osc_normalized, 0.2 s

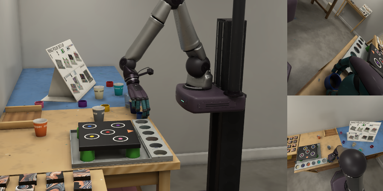R 358 135 861, 0 0 -100, -25 97 0, 43, tips 15 18 124, 24 75 125, 6 76 125, -10 40 66, -21 39 60. Base. Camera 686 1822 1399, -19 -95 -25, -98 19 1

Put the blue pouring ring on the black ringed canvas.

[0.000, 0.000, 0.000, 0.000, 0.000, 0.000, 0.27, 0.000, 0.011, 0.000, 0.000, -0.017, 0.000, 0.000, -0.020, 0.000, 0.000, 0.000, 0.000, 0.000, 0.000, 0.000, 0.000, 0.000, 0.000]
